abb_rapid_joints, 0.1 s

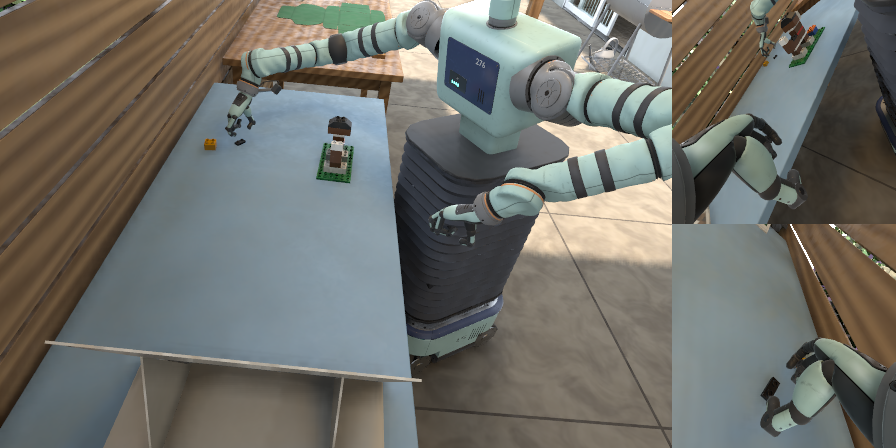R joints 42 57 -23 77 90 -70 7, 594 -365 776, -8 2 -100, 91 41 -6, 29, tips 13 10 91, 13 67 91, 5 36 62. L joints 29 110 -49 136 105 -21 -20, 348 299 833, 0 0 -100, -58 82 0, 26, tips 14 -13 91, 13 -66 91, 5 -36 62. Torso joints 185. Base. Camera 921 791 1448, -39 -66 -65, -89 44 9
T_ROB_R: MoveAbsJ [41.6,56.9,-23.3,77.5,90.3,-70.1,7.2], vmax, fine, tool0;
T_ROB_R: g_MoveTo 28.9;
T_ROB_R: Set_thumb [13.0,10.1,91.0];
T_ROB_R: Set_index [13.1,66.6,91.2];
T_ROB_R: Set_middle [5.0,36.4,62.5];
T_ROB_L: MoveAbsJ [28.7,110.2,-48.7,135.5,104.9,-21.0,-19.5], vmax, fine, tool0;
T_ROB_L: g_MoveTo 25.6;
T_ROB_L: Set_thumb [13.5,-12.9,90.7];
T_ROB_L: Set_index [13.2,-66.0,91.0];
T_ROB_L: Set_middle [5.2,-36.2,62.1];
Set_torso [185.3];
Set_base [0.0,0.0,0.0];

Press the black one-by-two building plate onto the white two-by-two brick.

T_ROB_R: MoveAbsJ [42.4,56.2,-23.3,75.1,89.9,-69.5,5.3], vmax, fine, tool0;
T_ROB_R: g_MoveTo 22.8;
T_ROB_R: Set_thumb [13.0,13.4,90.7];
T_ROB_R: Set_index [13.6,62.6,90.7];
T_ROB_R: Set_middle [4.9,36.4,61.4];
T_ROB_L: MoveAbsJ [28.7,110.2,-48.7,135.5,104.9,-21.0,-19.6], vmax, fine, tool0;
T_ROB_L: g_MoveTo 25.9;
T_ROB_L: Set_thumb [13.2,-13.3,90.9];
T_ROB_L: Set_index [12.8,-65.9,90.9];
T_ROB_L: Set_middle [5.2,-36.4,61.4];
Set_base [0.0,-0.1,0.0];
